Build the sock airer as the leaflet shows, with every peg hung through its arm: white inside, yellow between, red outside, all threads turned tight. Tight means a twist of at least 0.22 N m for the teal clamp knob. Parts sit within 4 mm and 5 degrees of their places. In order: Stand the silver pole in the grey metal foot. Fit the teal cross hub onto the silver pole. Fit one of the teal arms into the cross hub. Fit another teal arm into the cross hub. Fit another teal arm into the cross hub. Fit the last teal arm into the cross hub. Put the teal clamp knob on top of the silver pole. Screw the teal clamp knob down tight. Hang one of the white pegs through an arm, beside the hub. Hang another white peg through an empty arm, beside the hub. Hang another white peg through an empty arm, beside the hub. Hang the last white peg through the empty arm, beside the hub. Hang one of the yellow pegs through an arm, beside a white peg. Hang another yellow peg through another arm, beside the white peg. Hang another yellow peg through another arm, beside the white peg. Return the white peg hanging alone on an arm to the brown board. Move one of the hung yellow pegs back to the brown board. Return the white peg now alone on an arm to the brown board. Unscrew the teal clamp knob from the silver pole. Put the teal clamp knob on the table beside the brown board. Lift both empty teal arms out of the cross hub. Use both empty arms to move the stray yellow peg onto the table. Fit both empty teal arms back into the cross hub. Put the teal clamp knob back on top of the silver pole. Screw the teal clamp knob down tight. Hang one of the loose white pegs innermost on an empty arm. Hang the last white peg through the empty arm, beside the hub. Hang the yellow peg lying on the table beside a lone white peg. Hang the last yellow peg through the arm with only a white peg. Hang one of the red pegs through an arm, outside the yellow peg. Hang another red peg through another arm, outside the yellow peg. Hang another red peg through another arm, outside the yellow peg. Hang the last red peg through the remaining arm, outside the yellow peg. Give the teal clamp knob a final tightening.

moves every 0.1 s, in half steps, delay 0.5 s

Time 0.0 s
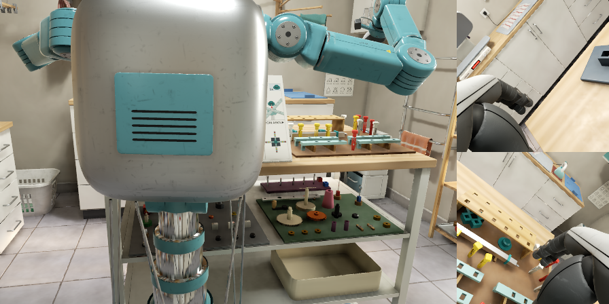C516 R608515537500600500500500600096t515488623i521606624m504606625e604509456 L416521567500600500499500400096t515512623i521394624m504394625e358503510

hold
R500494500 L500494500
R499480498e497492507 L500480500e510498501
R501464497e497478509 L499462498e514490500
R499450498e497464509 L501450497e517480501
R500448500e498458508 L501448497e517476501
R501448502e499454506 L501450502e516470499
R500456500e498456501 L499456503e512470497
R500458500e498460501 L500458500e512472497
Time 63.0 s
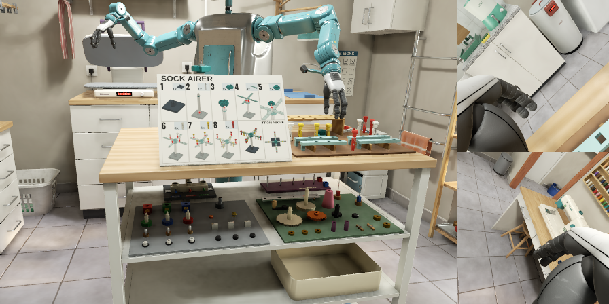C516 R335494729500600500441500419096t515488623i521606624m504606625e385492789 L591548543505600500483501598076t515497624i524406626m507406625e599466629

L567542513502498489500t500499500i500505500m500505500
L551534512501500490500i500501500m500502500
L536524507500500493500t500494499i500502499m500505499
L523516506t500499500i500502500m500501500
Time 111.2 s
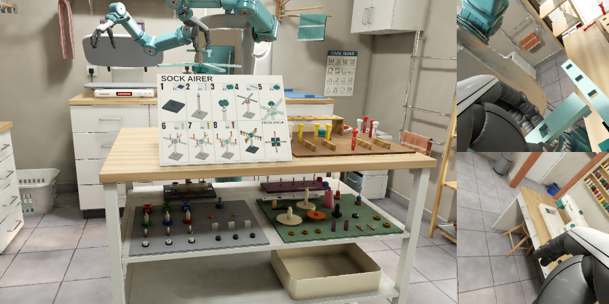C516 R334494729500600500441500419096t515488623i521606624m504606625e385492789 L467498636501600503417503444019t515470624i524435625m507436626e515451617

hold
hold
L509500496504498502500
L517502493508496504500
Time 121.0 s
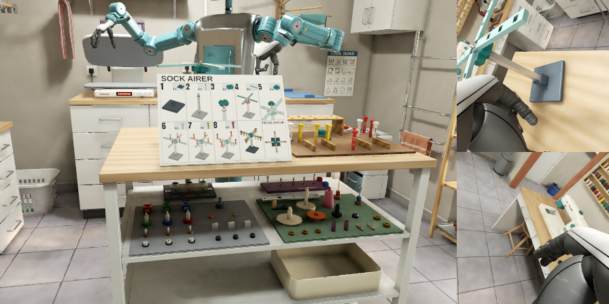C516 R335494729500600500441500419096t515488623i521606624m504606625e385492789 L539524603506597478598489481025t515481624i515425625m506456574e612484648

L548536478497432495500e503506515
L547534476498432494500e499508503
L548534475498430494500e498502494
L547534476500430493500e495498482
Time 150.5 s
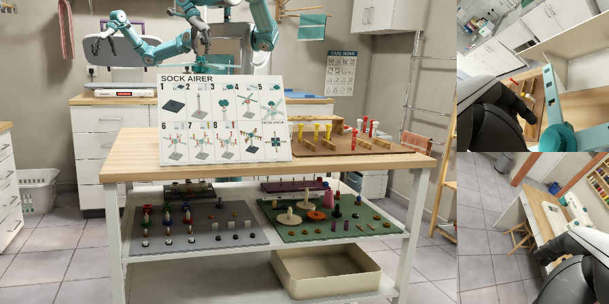C516 R335503729500600500441500419096t515488623i521606624m504606625e383505784 L470498616500600500424500565028t515483624i515424625m506456574e521435627

R500458500e502458503 Le492478496
R500462500e504460502 L500498500e493476497
R500466500e504462502 Le492476498
R500470500e504466502 Le492478498
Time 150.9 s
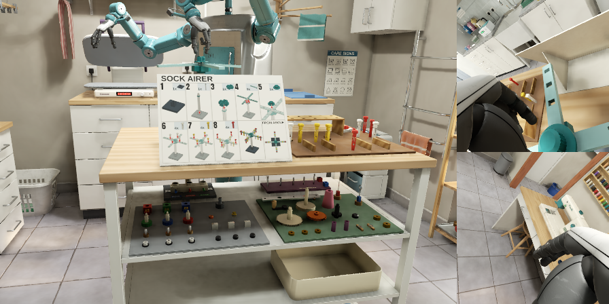C516 R335493730500600500441500419096t515488623i521606624m504606625e384494785 L470498616500600500424500565028t515483624i515424625m506456574e519430627

R500474500e503472501 Le493484497
R499478498e503476501 Le496488498
R499482498e501480502 L500498500e497490499
R500486500e501484502 Le497492499
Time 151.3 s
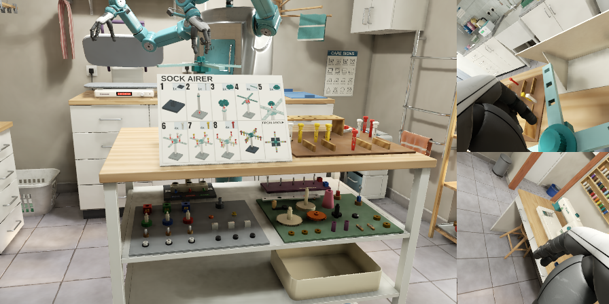C516 R335484729500600500441500419096t515488623i521606624m504606625e384485786 L470498616500600500424500565028t515483624i515424625m506456574e518425626

R500490500
hold
hold
hold
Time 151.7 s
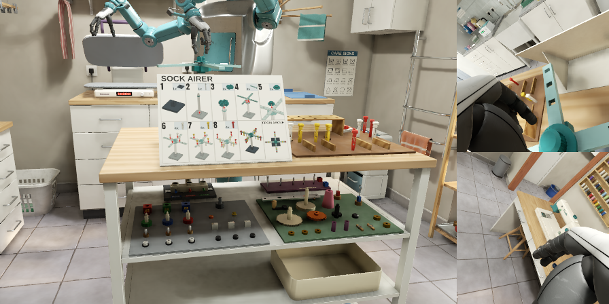C516 R335479729500600500441500419096t515488623i521606624m504606625e385479786 L470498616500600500424500565028t515483624i515424625m506456574e516421626

hold
Lt500503500i501496501m500500503
Lt500511502i502491502m499498518
Lt500520501i505479501m499479541
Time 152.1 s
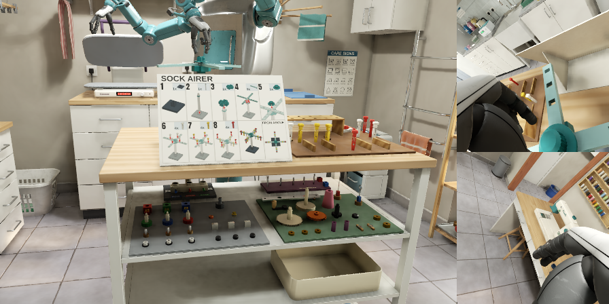C516 R335477729500600500441500419096t515488623i521606624m504606625e385476786 L470498616500600500424500565028t515483624i515424625m506456574e516420625

Lt501521499i507479499m500447546
Lt500519497i504484498m500446532
Li505490498m501461511
Lm501479501
Li502497499
hold
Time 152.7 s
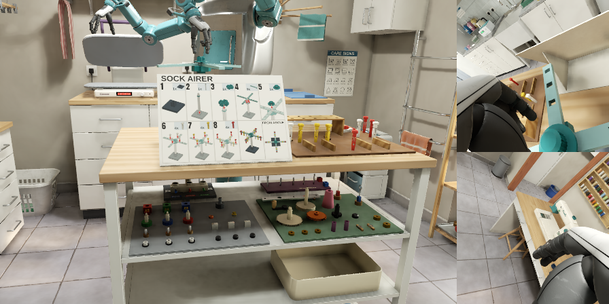C516 R335477729500600500441500419096t515488623i521606624m504606625e385476786 L470498616500600500424500565044t515493626i517413627m505455594e516420625

hold
hold
hold
hold
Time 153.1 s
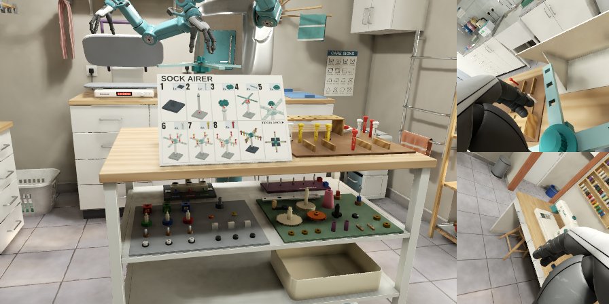C516 R335477729500600500441500419096t515488623i521606624m504606625e385476786 L470498616500600500424500565096t515511623i523395625m506399626e516420625

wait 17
L500508500t500494501i500505501m500502499
L500514500t500488501i500511501m500507499
L500518500t500484501i500515501m500512500
L500518500t500487500i500513500m500513500
L500518500t500487500i500512500m500513500
L500518500t500486500i500512500m500512500
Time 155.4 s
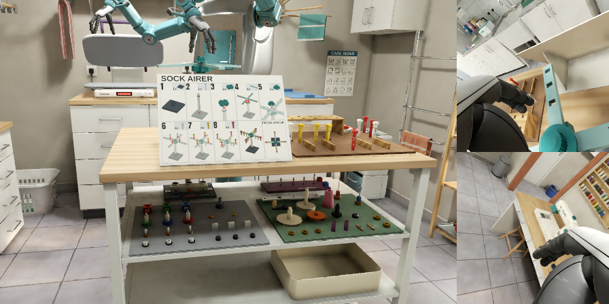C516 R335477729500600500441500419096t515488623i521606624m504606625e385476786 L470498616500600500424500565096t515512623i524394624m506394626e516420625

L499516498t500491500i500512500m500512500
L500514500t500494500i500505500m500512500
L500508500501498502500t500497500i500505500m500505500
Lt500497500m500505500
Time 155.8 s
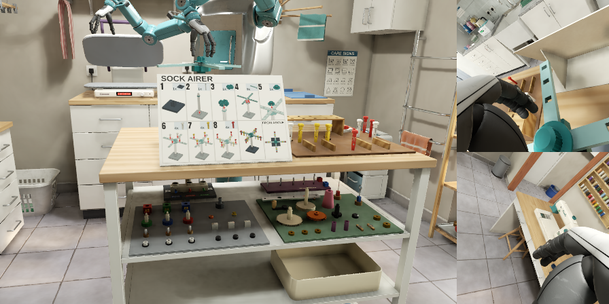C516 R335477729500600500441500419096t515488623i521606624m504606625e385476786 L471502616500600500424500565071t515495624i524411625m506407625e515422625

L500500500500500500500t500501500i500501500m500501500
Lt500496500i500502500m500504500
Lt500499500i500501500m500502500
Lt500495500i500503500
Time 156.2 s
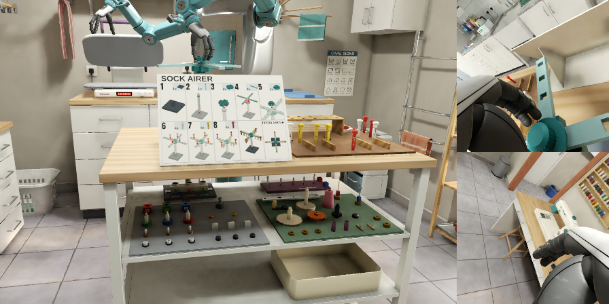C516 R335477729500600500441500419096t515488623i521606624m504606625e385476786 L470505616500600500424500565047t515484624i524422625m506421625e514424624

Lt500499500i501500500
L500500500500488500500t500496500i500505500m500505500
L500498500500468500500t500496500i500505500
L499498498500464500500t500496500m500505500
Lt500496500i500505500m500505500
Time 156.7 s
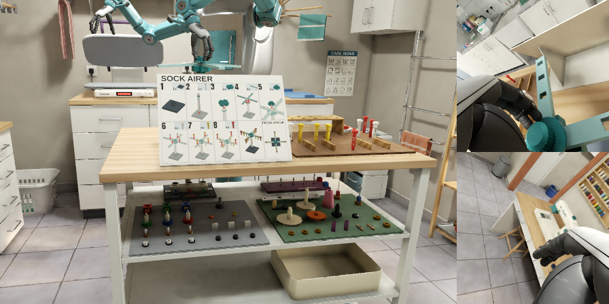C516 R335477729500600500441500419096t515488623i521606624m504606625e385476786 L470505616500600500424500565041t515481624i524425625m506425625e514424624

L500502500500494500500t500496500i500505500m500505500
Lt500501500i500505500m500505500
Lt500497499i500501499m500501499
Lt501491498i499502499m500502499
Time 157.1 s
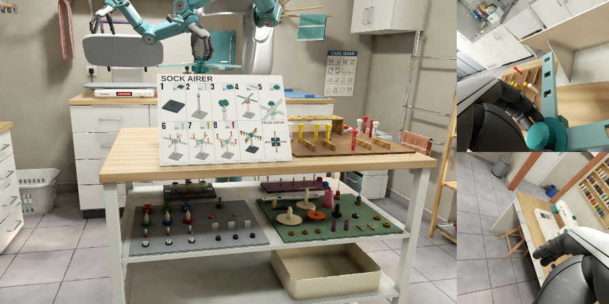C516 R335477729500600500441500419096t515488623i521606624m504606625e385476786 L470505616500600500415500553032t515477624i524430625m506429625e513425624

L500500500500510500500t501485497i499503499m500503499
L500500500500524500500t501486497i499505499m500505498e507486503
L500500500500542500500i499507498m500506498e517492493
L500500500500560500500i499508498m500507498e532498483
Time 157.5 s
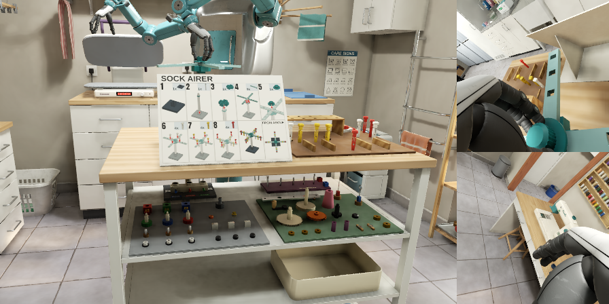C516 R335477729500600500441500419096t515488623i521606624m504606625e385476786 L470505616500600500413500549028t515477625i524434626m506434626e512426624

L500500500500580500500
L502500499500598500500m500506498
L500500500500608500500
L500500500501612502500e583488480
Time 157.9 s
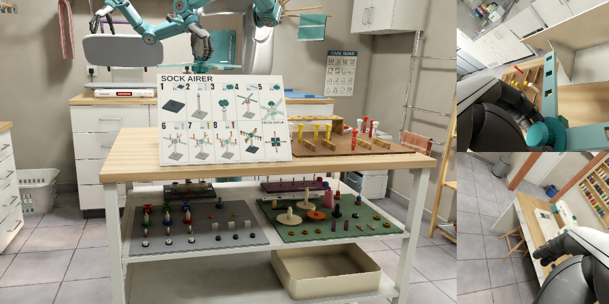C516 R335477729500600500441500419096t515488623i521606624m504606625e385476786 L470505616500600500419500558026t516474624i524433625m506433625e513425624

L500500500501612502500
L500500500501612502500e615524471
L500500500500612500500e621552469
L502500499500612500500
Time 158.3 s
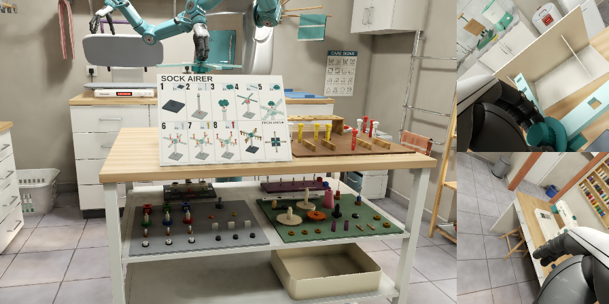C516 R335477729500600500441500419096t515488623i521606624m504606625e385476786 L470505616500600500468500595026t516474624i524433625m506433625e521423621

L502500499501604502500
L501500497501588502500
L499500498501574502500
L499500498500568500500t499487497
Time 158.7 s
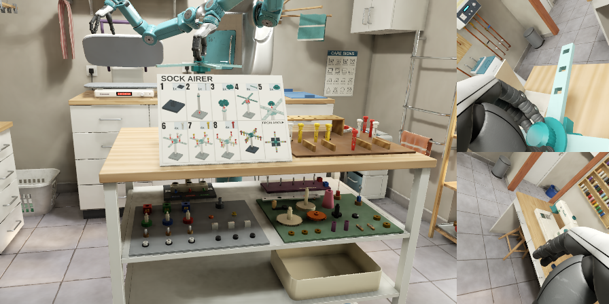C516 R335477729500600500441500419096t515488623i521606624m504606625e385476786 L470505616500600501547499588026t516474624i524433625m506434625e541424616

L498500497500566500500e514532493
L498500497500566500500e514560486
L501500497500566500500e506572484
L500500500500576500500e492576484
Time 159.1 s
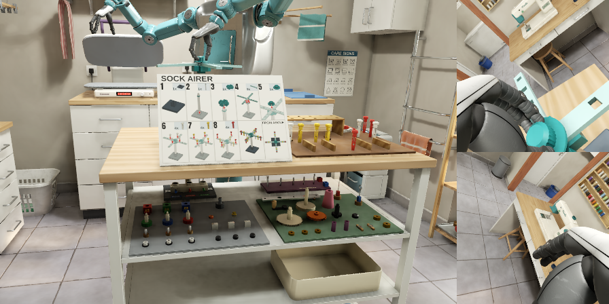C516 R335477729500600500441500419096t515488623i521606624m504606625e385476786 L471505616500600500593500536026t516474624i524433625m506434625e560430614

Re501500502 L500500500501590502500e470576484
L500500500501602502500
L500500500498608501500
L498500501498612501500
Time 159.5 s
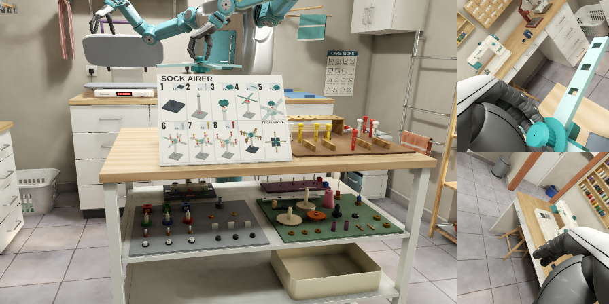C516 R335477729500600500441500419096t515488623i521606624m504606625e385476786 L470505616501600500599499489026t516474624i524433625m506434625e563437613

L498500501500614500500e391506503
L498500501499616498500
L498500501497616499500e392486519
L498500501497614499500
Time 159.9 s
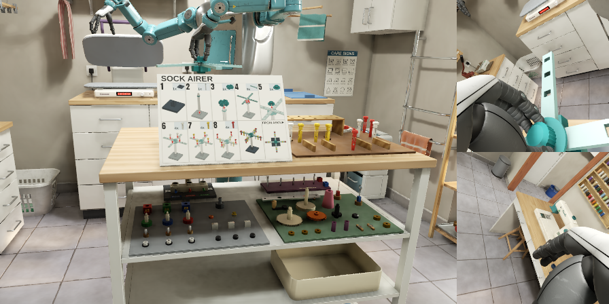C516 R335477729500600500441500419096t515488623i521606624m504606625e385476786 L471505616500600501572500431026t516474624i524433625m506434625e557451610

L500498500497614499500e412474527
L500498500496614498500e426456530
L500498500494614499500e441450530
L499498498494606499500e459456525
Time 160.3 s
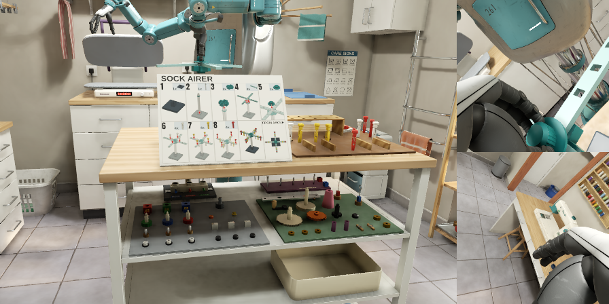C516 R335477729500600500441500419096t515488623i521606624m504606625e385476786 L470505616499600501498501400026t516474624i524433625m506434625e536454610

L501498497497592499500
L502498496497574499500t498487497i500506499e489474509
L502498499497556499500
L499498498497534499500t499494498i500503499m500503499e500500500
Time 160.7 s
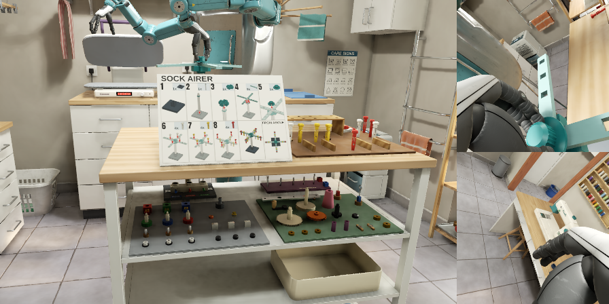C516 R335477729500600500441500419096t515488623i521606624m504606625e385476786 L470505616499600502426500433026t516474624i524433625m506434625e518449615

L500498500t501500500i499500500m500501500
Lt501501500i499499500m500499500
L500498500500500500500t501501500i499498500m500498500
Lt500502500i500498500m500498500
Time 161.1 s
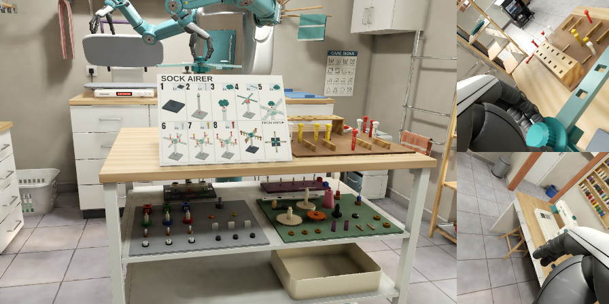C516 R335477729500600500441500419096t515488623i521606624m504606625e385476786 L470505616500600501401500488026t515474624i524433625m506433625e513442619

L500500500t500503500i500497500m500497500
Lt500508500i500492500m500491500
Li500491500m500491500
hold
hold
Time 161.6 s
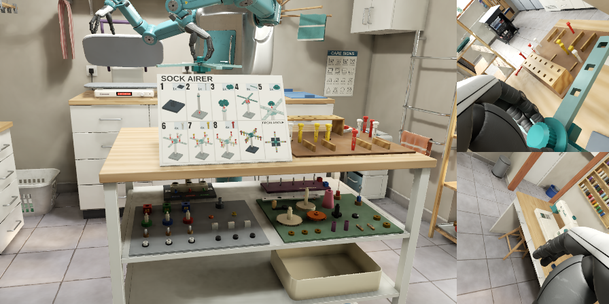C516 R335477729500600500441500419096t515488623i521606624m504606625e385476786 L470505616500600500400500498030t516476624i523431626m506432625e513442618

L500502500500484500500e497496502
L500502500500466500500e492488506
L499500498500446500500
L500500500500430500500
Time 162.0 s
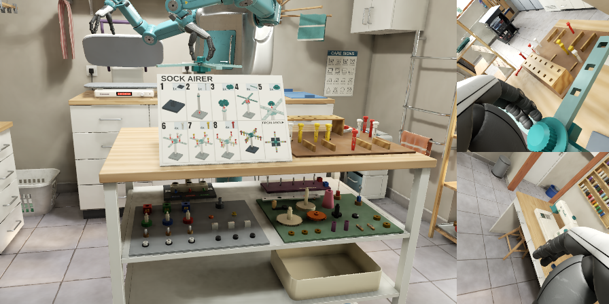C516 R335477729500600500441500419096t515488623i521606624m504606625e385476786 L470505616500600500400500498045t515483624i524423626m506423625e513442618

L500500500500410500500e517514489
L502502499500396500500
L502500499500390500500
L500500500500388500500
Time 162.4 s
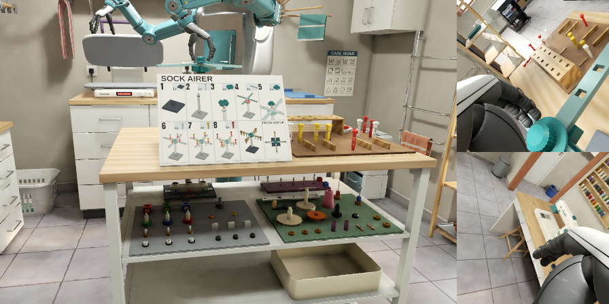C516 R335477729500600500441500419096t515488623i521606624m504606625e385476786 L470505616500600500402500482048t515484624i524422626m506422626e512441619

L500500500500388500500e583502473
L500500500503388501500
L502498499501388502500e603488481
L503500501501388502500
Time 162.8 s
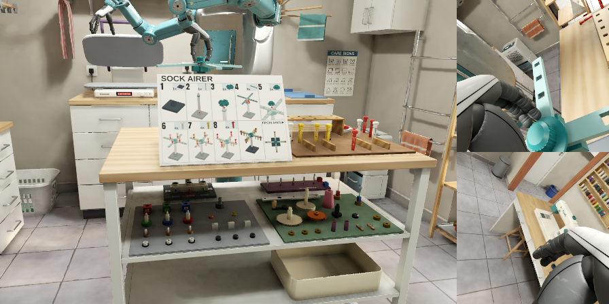C516 R334477729500600500441500419096t515488623i521606624m504606625e385476786 L470506616500600500435500424048t515484624i524422626m506422626e516444617

L501500502500388500500e605476499
L501500502500388500500
L500498500499394503500e575454515
L498500501499402503500
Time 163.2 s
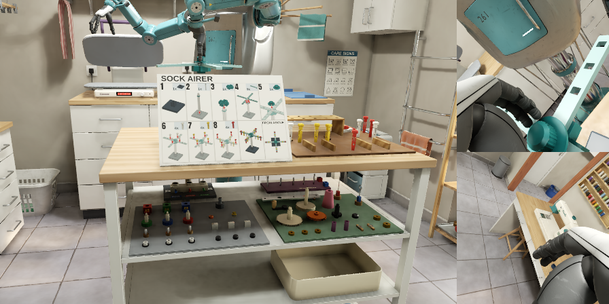C516 R335477729500600500441500419096t515488623i521606624m504606625e385476786 L470506616500600500510500401048t515484624i524422626m506422626e532445611

L499498503499420503500
L499498503501442502500
L499500503500454500500e481430525
R500500500 L500500500500458500500e473430528
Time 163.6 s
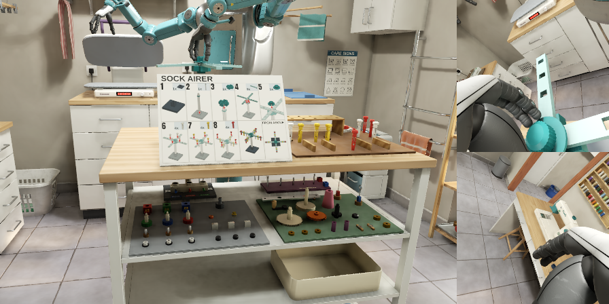C516 R335477729500600500441500419096t515488623i521606624m504606625e385476786 L470506616501600500580499440048t515485624i524422626m506422626e553440611

L503500501500458500500e480454521
L502500503502458499500e494482509
L501500502502452499500e505510497
L499500498500446500500e513534484
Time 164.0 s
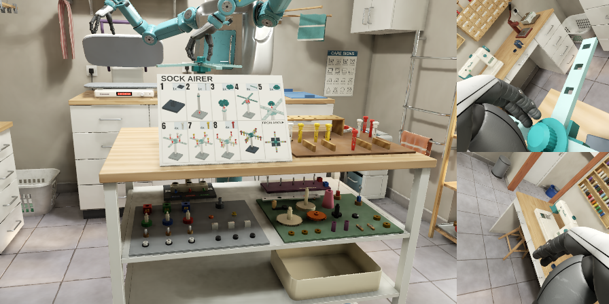C516 R335477729500600500441500419096t515488623i521606624m504606625e385476786 L470505616500600500599500488048t515485624i524422626m506422626e559428615

L498500497498444501500e510548479
L497498499498440501500e497550478
L500500500500420500500e473550477
L499498498500398500500
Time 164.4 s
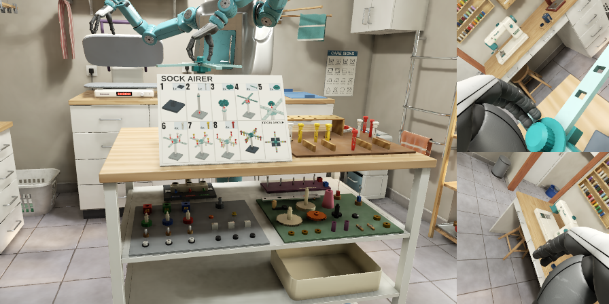C516 R335477729500600500441500419096t515488623i521606624m504606625e385476786 L471505616500600501598499518048t515485624i524422626m506422626e555418619

L499500498500388500500
L498500501500386500500e390492509
L498502501499386498500
L500500500499386498500e396500521
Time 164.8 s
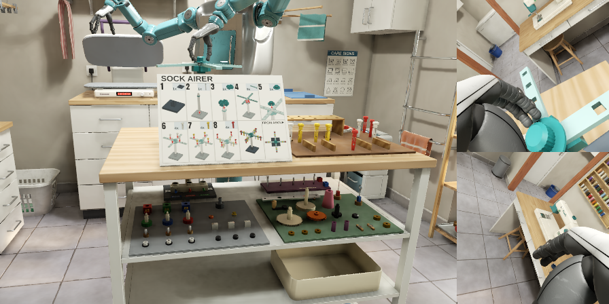C516 R335477729500600500441500419096t515488623i521606624m504606625e385476786 L470505616500600500581500558048t516485624i524422626m506422626e557427615

L501502502501388497500e407498526
L501500502501390497500t500496500i500504500m500504500
L501500502501402497500t500494500i500505500m500505500
L501502502502420499500i500505500m500505500e456506517
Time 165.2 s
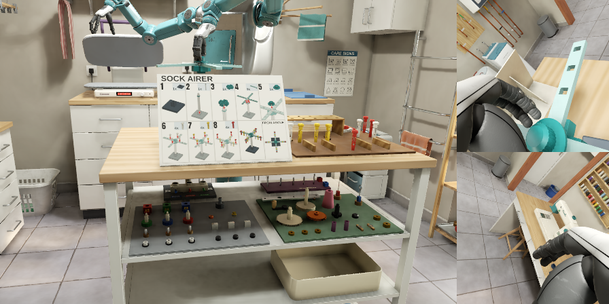C516 R335477729500600500441500419096t515488623i521606624m504606625e385476786 L470505616499600501515499599048t516485624i524422626m506422626e540429614

L500500500500440500500t499496500i500505500m500505500e467490519
L499498498500458500500t499496500i500506500m500505500
L500500500500478500500t500496500i500505500m500505500
Lt500496500i500506500m500505500
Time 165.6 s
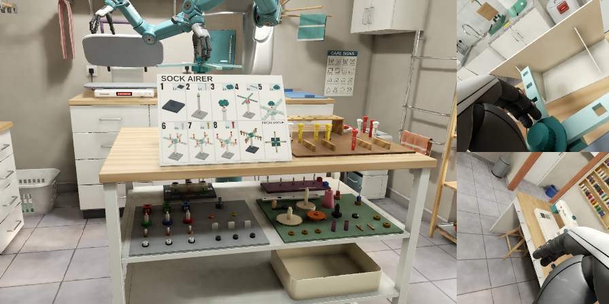C516 R335477729500600500441500419096t515488623i521606624m504606625e385476786 L470505616500600500439499579045t516483624i524423626m506423625e521430618

Lt500496500i500506500m500505500
L500500500500504500500t500501500i500503500m500506500
L498500501500518500500t500496499i500502499m500501499
L498500501500534500500t501490498i500503499m500502498
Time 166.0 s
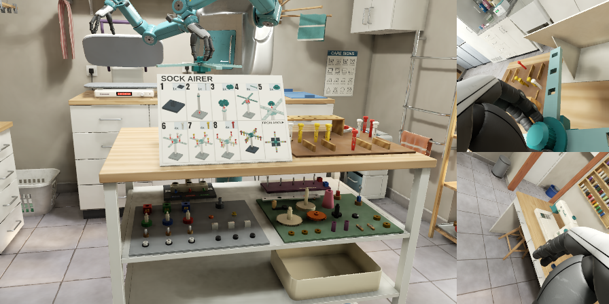C516 R335477729500600500441500419096t515488623i521606624m504606625e385476786 L470505616500600501413499549032t515477624i524430626m506430626e514431621

L500500500500554500500t501484496i499505498m500504497
L502500499500572500500t500486497
L502500499500592500500i499507498m500507498
L500500500498606501500
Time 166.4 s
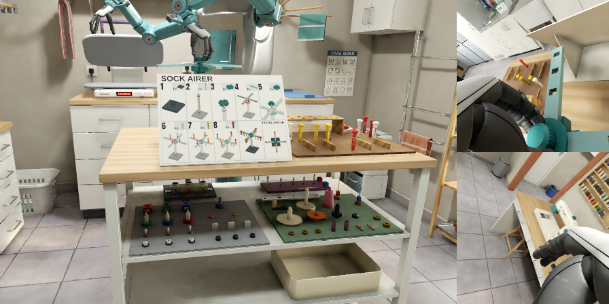C516 R335477729500600500441500419096t515488623i521606624m504606625e385476786 L470505616500600501413499550028t515477625i524434626m506434626e514431621

L500500500499612503500
L500500500501612502500e595492480
L500500500500612500500
L500500500500612500500e608508488
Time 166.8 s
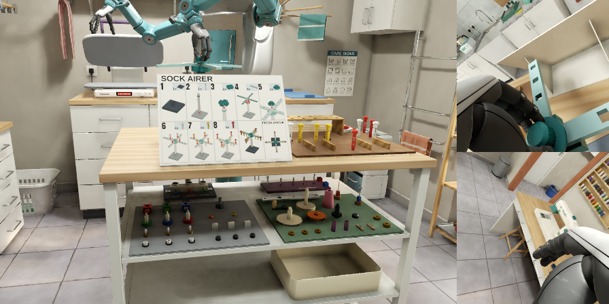C516 R335477729500600500441500419096t515488623i521606624m504606625e385476786 L470505616500600501443500582026t516474624i524433625m506433625e518429620

L500500500500612500500
L502500499500608500500
L502500499501592502500
L501500497501578502500e538498506
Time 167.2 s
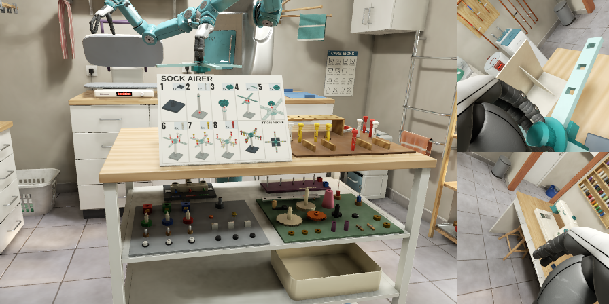C516 R335477729500600500441500419096t515488623i521606624m504606625e385476786 L470505616500600501520499598025t516474624i524434625m506434625e534426616

L499500498503570501500
L498500497500566500500e513510498
L498500497498562501500e518548488
L501500497500562500500e515568483
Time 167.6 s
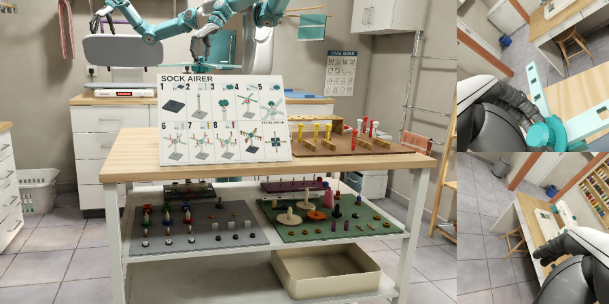C516 R335477729500600500441500419096t515488623i521606624m504606625e385476786 L471506616501600500584499554025t516474624i524434625m506434625e555429614

L502500499500568500500e505578482
L500500500501582502500e486580483
L500500500501594502500
L498500501500604500500
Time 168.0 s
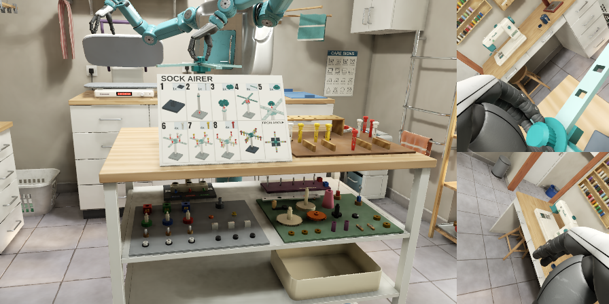C516 R335477729500600500441500419096t515488623i521606624m504606625e385476786 L470506616500600500600500507025t516474624i524434625m506434625e561430615

L498500501498610501500t499487497m500506498
L498498501498614501500
L498498501500614500500e391504506
L498500501499614498500
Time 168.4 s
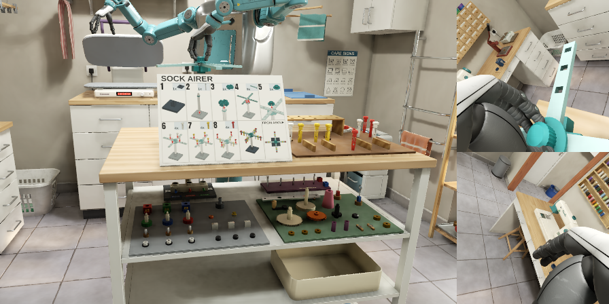C516 R335477729500600500441500419096t515488623i521606624m504606625e385476786 L471506616500600501590500456025t516474624i524434625m506434625e562445611

L498498501497614499500e394490521
L498498501497614499500
L500498500497614499500e414472529
L500498500497614499500e431458530
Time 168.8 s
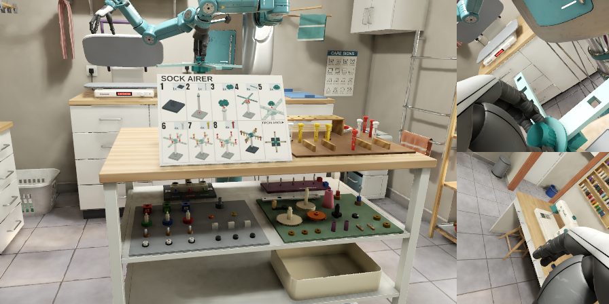C516 R335477729500600500441500419096t515488623i521606624m504606625e385476786 L470506616499600501532501405025t516474624i524434625m507434625e545453609

L501498497494612499500e447452528
L502498499494602499500
L501498497497586499500e480464516
L499498498497566499500
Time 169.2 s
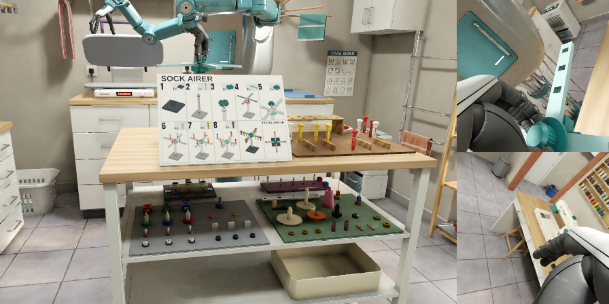C516 R335477729500600500441500419096t515488623i521606624m504606625e385476786 L470506616499600502452501412025t515474624i524434625m507434625e524452613

L499498498497548499500t499490498i499505499m500505498
L500498500500526500500t500496499i500502499m500502499e505506497
L500498500500508500500t500501500i500499500m500499500
Lt500501500i500499500m500499500
